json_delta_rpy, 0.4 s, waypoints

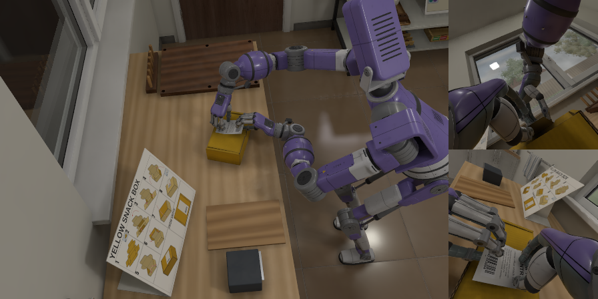R 639 -151 90, -7 0 -100, 54 84 -4, 27, tips 15 26 124, 21 68 126, 4 66 124, -12 69 121. L 572 -126 109, 89 -18 -42, -41 8 -91, 25, tips 15 -24 124, 21 -65 125, 4 -64 125, -13 -65 122. Base. Camera 537 999 1429, 6 -60 -80, -100 -1 -7

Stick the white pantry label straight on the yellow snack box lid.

{"right": {"position": {"x": -0.6, "y": -1.0, "z": -7.4}, "rotation": {"roll": -0.5, "pitch": 0.9, "yaw": 0.0}, "grip": 0.33, "thumb": {"thumb_x": 0.0, "thumb_y": -0.3, "thumb_z": 0.4}, "index": {"index_x": 0.9, "index_y": 1.9, "index_z": 0.0}, "middle": {"middle_x": -0.3, "middle_y": 10.0, "middle_z": 4.0}, "ring": {"ring_x": 0.0, "ring_y": -0.1, "ring_z": 0.0}}, "left": {"position": {"x": -25.1, "y": 9.8, "z": 5.0}, "rotation": {"roll": 0.0, "pitch": 0.2, "yaw": 0.0}, "grip": 0.23, "thumb": {"thumb_x": -1.0, "thumb_y": -4.0, "thumb_z": 0.5}, "index": {"index_x": 0.0, "index_y": 0.3, "index_z": 0.0}, "middle": {"middle_x": 0.0, "middle_y": 0.5, "middle_z": -0.8}, "ring": {"ring_x": 0.0, "ring_y": -0.4, "ring_z": 0.0}}, "base": {"forward": 0.1, "left": -0.4, "turn_left": 0.0}}
